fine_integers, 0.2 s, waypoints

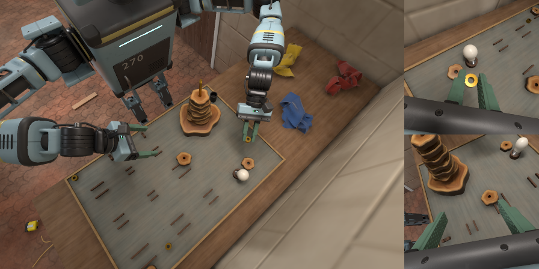R 423 -194 204, 18 69 -71, 97 -24 0, 87. L 624 96 164, 50 -51 -70, -72 -70 0, 21. Base. Camera 706 -228 794, -29 29 -91, 64 76 4
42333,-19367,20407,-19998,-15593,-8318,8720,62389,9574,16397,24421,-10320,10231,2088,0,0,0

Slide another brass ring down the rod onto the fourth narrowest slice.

42327,-19366,20410,-20006,-15600,-8315,8720,58356,8814,19763,23299,-11939,9628,0,-14,7,2
